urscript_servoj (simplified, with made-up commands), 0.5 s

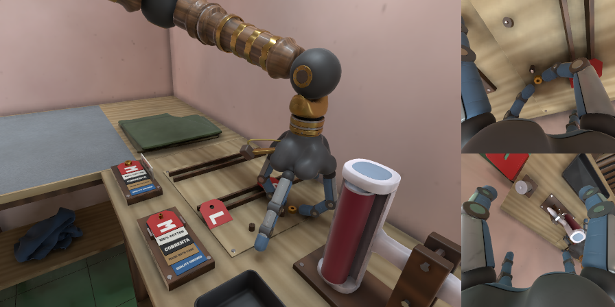R joints 67 90 -81 105 92 -98 -52, 645 -424 317, 0 0 -100, 0 100 0, 195, tips 0 -110 179, 109 0 179, 0 109 179, -109 0 179. L joints 14 74 -103 86 74 -76 12, 648 -73 7, 0 0 -100, -45 89 0, 28, tips 0 24 163, 146 0 158, 0 -24 163, -145 0 159. Torso joints 360. Camera 304 -397 365, 44 77 -45, 87 -48 3
right: servoj([1.1740, 1.5740, -1.4176, 1.8268, 1.6099, -1.7177, -0.9152])
right: rq_move(0)
right: set_thumb([0.000, -0.110, 0.179])
right: set_index([0.109, 0.000, 0.179])
right: set_middle([0.000, 0.109, 0.179])
right: set_ring([-0.109, 0.000, 0.179])
left: servoj([0.2471, 1.2880, -1.7938, 1.4995, 1.2931, -1.3296, 0.2140])
left: rq_move(218)
left: set_thumb([0.000, 0.024, 0.163])
left: set_index([0.146, 0.000, 0.158])
left: set_middle([0.000, -0.024, 0.163])
left: set_ring([-0.145, 0.000, 0.159])
set_torso([0.360])

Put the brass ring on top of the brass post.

left: servoj([0.2463, 1.2775, -1.7983, 1.4909, 1.2842, -1.3223, 0.2113])
left: rq_move(219)
left: set_thumb([0.000, 0.023, 0.163])
left: set_index([0.146, 0.000, 0.157])
left: set_middle([0.000, -0.023, 0.163])
left: set_ring([-0.147, 0.000, 0.157])
